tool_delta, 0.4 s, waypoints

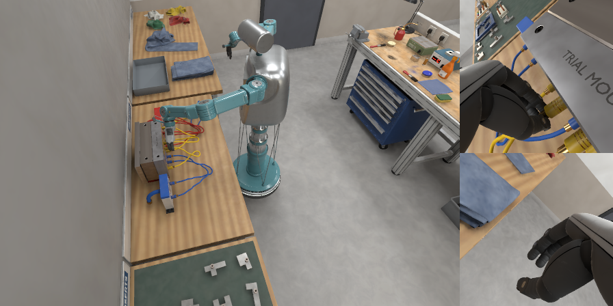R -25 1068 1934, 0 100 0, -24 0 97, 28, tips 15 26 124, 21 68 125, 4 68 125. L -381 1151 1031, -8 100 1, -24 -3 97, 5, tips 13 -38 124, 21 -58 126, 5 -57 127. Base. Camera 1305, -2 76 65, 100 2 0

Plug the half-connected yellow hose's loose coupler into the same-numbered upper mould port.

R500500500t500500500i500500500m500500500 L512503499499501497495t508457474i498531484m500520489 B500500500
